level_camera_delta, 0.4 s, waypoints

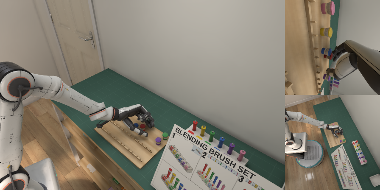R -8 810 740, 73 59 -35, 43 1 90, 46, tips 21 33 177, 34 100 178, 9 100 178, -14 57 94, -30 56 84. Camera 856, -3 62 79, 100 4 0

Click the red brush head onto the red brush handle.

R506509498500500500496t500502500i500498500m500499500r500500499l500500500
